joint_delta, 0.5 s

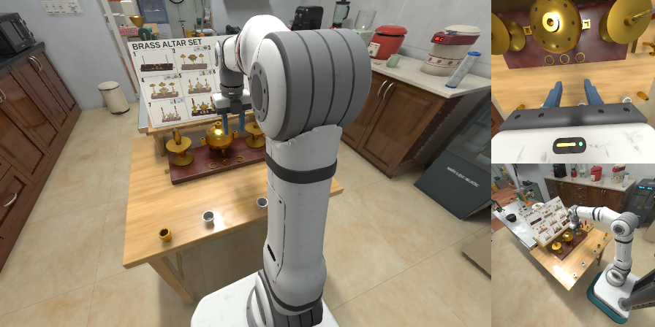R joints 8 9 95 0 76 -6, 524 -62 194, 0 0 -100, -3 -100 0, 43. Torso joints 273. Base. Head -23 43. Camera 0 118 550, 67 -29 -68, -39 -92 0

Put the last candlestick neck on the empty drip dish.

R641462599497440360500 B500500500
